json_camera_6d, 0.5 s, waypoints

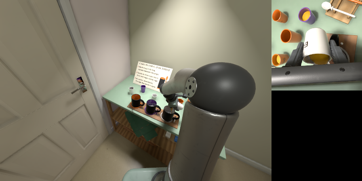R 312 114 677, 58 55 60, -27 82 -50, 53. Camera 669, 0 -78 -63
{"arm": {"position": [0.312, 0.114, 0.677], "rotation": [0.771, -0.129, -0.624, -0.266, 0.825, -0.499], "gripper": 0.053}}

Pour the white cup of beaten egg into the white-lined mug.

{"arm": {"position": [0.306, 0.118, 0.680], "rotation": [0.543, -0.346, -0.765, -0.135, 0.863, -0.486], "gripper": 0.043}}
